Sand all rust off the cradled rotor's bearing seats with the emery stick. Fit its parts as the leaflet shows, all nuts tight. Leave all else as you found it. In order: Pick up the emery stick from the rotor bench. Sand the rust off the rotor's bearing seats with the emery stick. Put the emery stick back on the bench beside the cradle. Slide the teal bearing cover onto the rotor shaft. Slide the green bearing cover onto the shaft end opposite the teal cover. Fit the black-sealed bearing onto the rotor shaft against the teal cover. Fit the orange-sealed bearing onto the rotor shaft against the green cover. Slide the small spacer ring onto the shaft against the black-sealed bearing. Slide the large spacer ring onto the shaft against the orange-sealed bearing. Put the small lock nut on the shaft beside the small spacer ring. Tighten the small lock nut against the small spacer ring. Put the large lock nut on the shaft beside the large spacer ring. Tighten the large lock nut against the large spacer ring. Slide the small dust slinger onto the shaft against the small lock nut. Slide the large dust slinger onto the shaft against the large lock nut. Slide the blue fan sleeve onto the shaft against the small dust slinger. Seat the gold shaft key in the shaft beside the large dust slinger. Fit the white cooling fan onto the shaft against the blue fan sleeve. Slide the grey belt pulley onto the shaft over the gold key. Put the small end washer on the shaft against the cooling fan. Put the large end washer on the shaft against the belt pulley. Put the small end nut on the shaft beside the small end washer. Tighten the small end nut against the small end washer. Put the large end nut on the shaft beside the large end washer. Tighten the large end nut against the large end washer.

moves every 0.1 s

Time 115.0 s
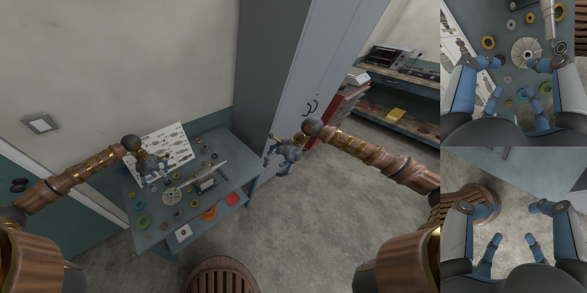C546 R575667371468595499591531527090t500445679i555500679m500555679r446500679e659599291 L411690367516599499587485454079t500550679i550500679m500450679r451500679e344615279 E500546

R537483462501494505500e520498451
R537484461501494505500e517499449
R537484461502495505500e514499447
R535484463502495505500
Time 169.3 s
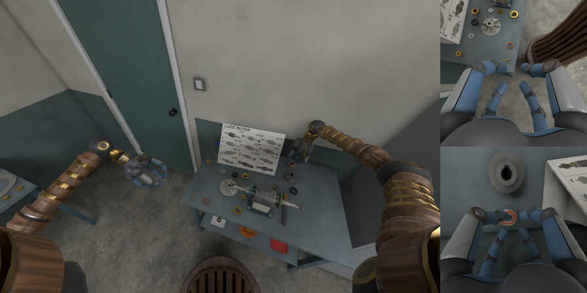C546 R628704415491600501462496593041t500469679i531500679m500530679r470500679e642603314 L422665348560579494544460420048t500533679i533500679m500466679r467500679e346630256 E500546

L451479493504498513500e480468488
L452479493504498513500e482468488
L460483494503498512500e483467490
L470487496502498509500e486470494
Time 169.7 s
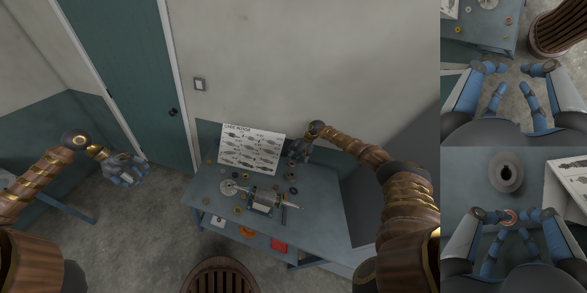C546 R628704415491600501462496593041t500469679i531500679m500530679r470500679e642603314 L404658346546589499552472419048t500533679i533500679m500466679r467500679e338617249 E500546

R500499499 L484493497501499505500
L495497498
hold
hold
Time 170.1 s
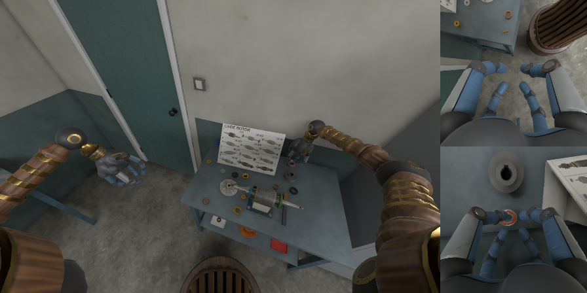C546 R628704415491600501462496593041t500469679i531500679m500530679r470500679e642603314 L400656345543591501554475420048t500533679i533500679m500466679r467500679e336612247 E500546

L500500499
hold
hold
R501499499 L501500499
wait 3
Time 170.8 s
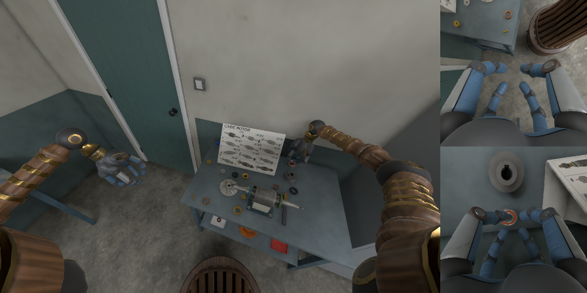C546 R628704415491600501462496593041t500469679i531500679m500530679r470500679e642603314 L400656345543590500554475420048t500533679i533500679m500466679r467500679e336613248 E500546

R510505495t500496500i504500500m500504500r496500500
R519512490
R523516488m500504500
R522516490
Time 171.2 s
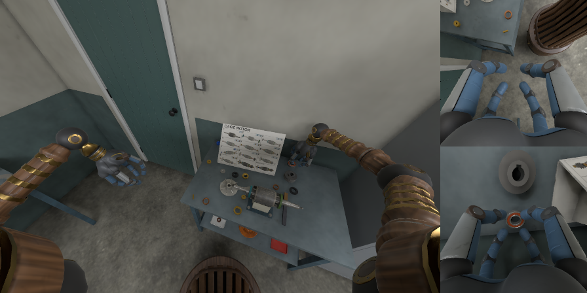C546 R633707412491600501462496593048t500466679i534500679m500533679r467500679e643606312 L400656345543590500554475420048t500533679i533500679m500466679r467500679e337613248 E500546

R513516494r499500500
R503518497e492507506
R498519499
R498518500
